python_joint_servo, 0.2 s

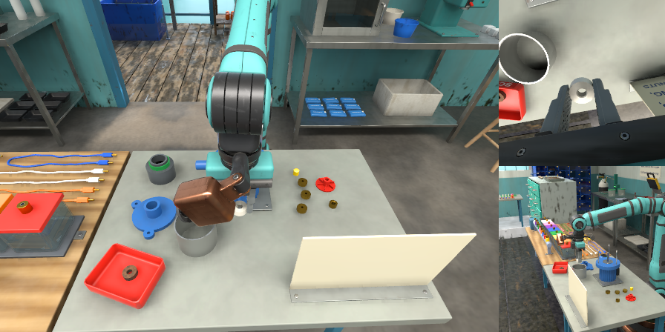R joints 6 -7 109 0 78 -6, 577 -56 166, 0 0 -100, 0 100 0, 28. Camera 927 -60 582, -75 4 -66, 4 100 2
arm.servo_j([0.106, -0.127, 1.897, -0.004, 1.366, -0.108])
arm.gripper.move(0.028)

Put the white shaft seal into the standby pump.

arm.servo_j([0.115, -0.207, 1.855, -0.004, 1.489, -0.083])
arm.gripper.move(0.017)
